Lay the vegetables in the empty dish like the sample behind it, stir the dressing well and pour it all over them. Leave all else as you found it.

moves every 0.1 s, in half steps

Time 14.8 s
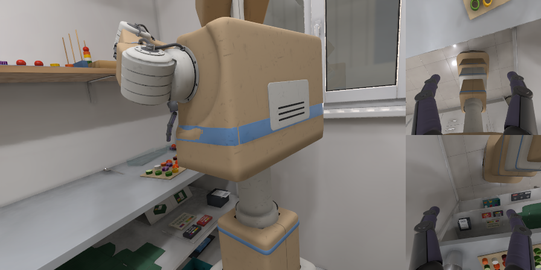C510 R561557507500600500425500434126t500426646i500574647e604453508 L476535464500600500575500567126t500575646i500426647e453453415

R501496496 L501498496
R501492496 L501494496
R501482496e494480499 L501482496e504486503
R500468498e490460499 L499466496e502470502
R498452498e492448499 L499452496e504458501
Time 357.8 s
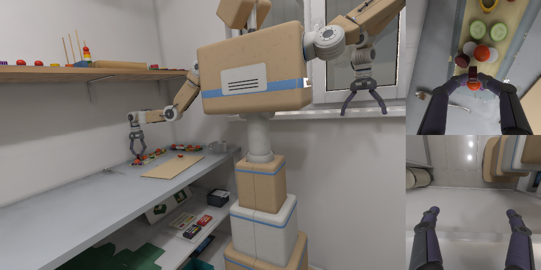C510 R672536484500600500418500558126t500426646i500574647e682429445 L389577574495600501600505493012t500514646i500485647e456518550

L505510496
L508522496
L505526496
L502522497
L501512498
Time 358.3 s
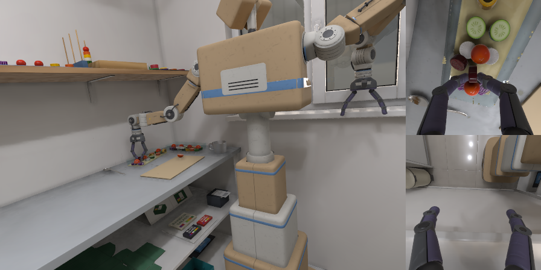C510 R672536484500600500418500558126t500426646i500574647e682429445 L390582574495600501600505493012t500514646i500485647e457519550

L501504498
hold
hold
hold
Lt500498500i500504499
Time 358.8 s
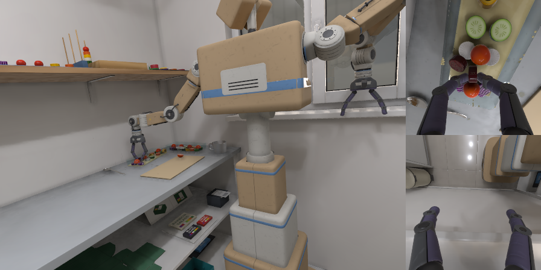C510 R672536484500600500418500558126t500426646i500574647e682429445 L390583574495600501600505493012t500514646i500485647e457519550

Lt500499500i500501500
Lt500502500i500498500
Lt500504500i500496500
Lt500507499i500493499
Li500495499
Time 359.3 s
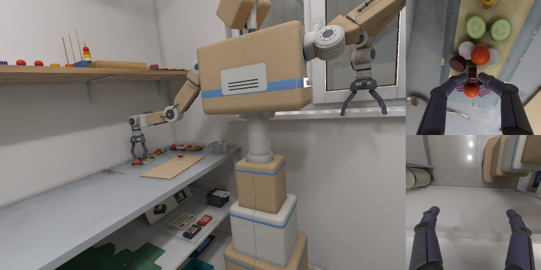C510 R672536484500600500418500558126t500426646i500574647e682429445 L390583574495600501600505493021t500518646i500481647e457519550

Li500498500
Lt500501500
L501498498
L504500498
L508500496
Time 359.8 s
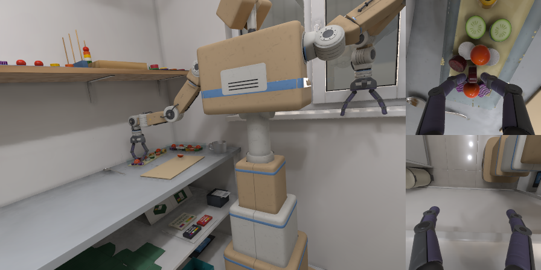C510 R672536484500600500418500558126t500426646i500574647e682429445 L391583574495600501600505493026t500522646i500479647e457519550

L515494496
L517488497499500497500
L518488495
L518492495499500497500
L518494495499500497500
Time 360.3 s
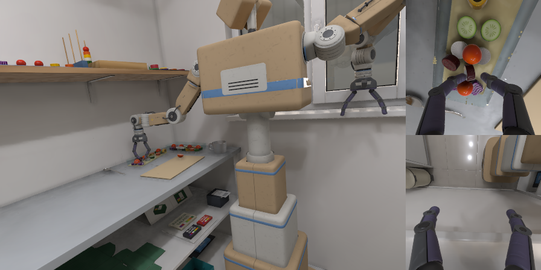C510 R672536484500600500418500558126t500426646i500574647e682429445 L395582573496600500600504493026t500522646i500479647e460522549

L517488497
L512476496499500497500
L507464497
L501458498
L501464498
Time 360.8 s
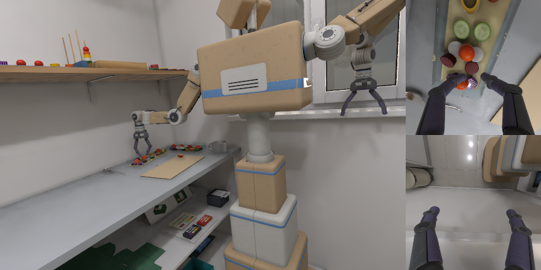C510 R672536484500600500418500558126t500426646i500574647e682429445 L397576573498600500600502493026t500522646i500479647e462523549

L499478497
hold
hold
hold
hold
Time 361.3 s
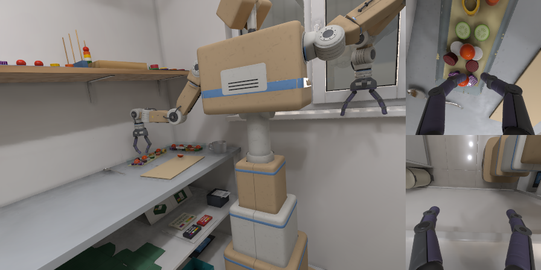C510 R672536484500600500418500558126t500426646i500574647e682429445 L397573573498600500600502493026t500522646i500479647e461523549

L497498501502514501500t500506500i500494500
L492498502502532504500
L485500504500552507500
L481500506500566510500
L480500508500574510500
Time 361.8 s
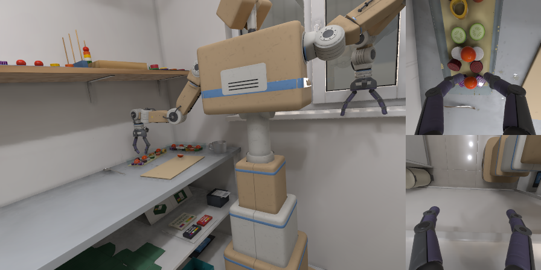C510 R672536484500600500418500558126t500426646i500574647e682429445 L394574574494600501592506460038t500528646i500473647e461522549

L481500506498574510500
L478502507496576512500
L478500507496576512500
L478500507496576512500
L478500507494572513500
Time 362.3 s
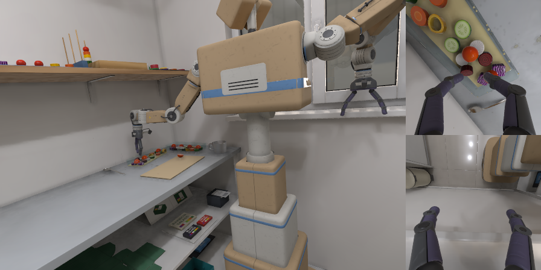C510 R672536484500600500418500558126t500426646i500574647e682429445 L389575577486599505546511412038t500528646i500473647e458520548

L478500507493574514500e477484484
L478500507491574513500
L481500506491574513500
L481500506491570513500
L485500504492554512500
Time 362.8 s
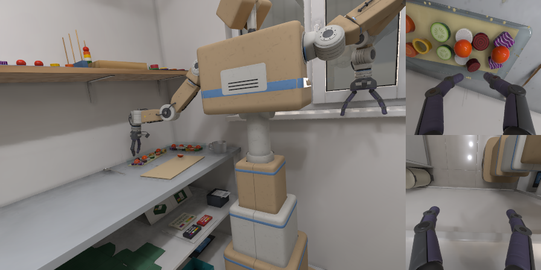C510 R672536484500600500418500558126t500426646i500574647e682429445 L383575580479597509481505402038t500528646i500473647e452516544

L489498502494538508500
L494498501497522505500
hold
L499496497500502500500
L499496497
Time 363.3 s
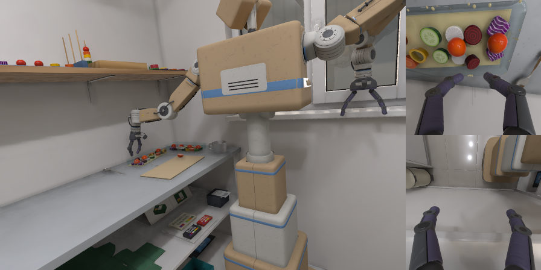C510 R672536484500600500418500558126t500426646i500574647e682429445 L381576580477597510462500407038t500528646i500473647e450514542

hold
hold
L500516500
L499532502
L497538501
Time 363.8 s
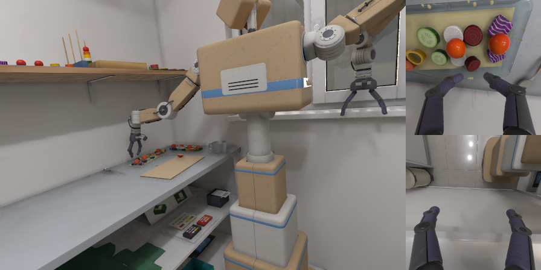C510 R672536484500600500418500558126t500426646i500574647e682429445 L381579581477597510462500407038t500528646i500473647e450513542

L498534499
L499520497
L501506498
hold
hold
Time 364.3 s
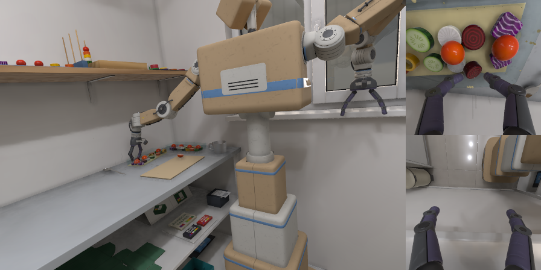C510 R672536484500600500418500558126t500426646i500574647e682429445 L381584581477597510462500407038t500528646i500473647e449513543

hold
L499498494t500499500i500503499
Lt500496499i500507498
L498500492t500499500i500502500
L498500492t500497499i500505499
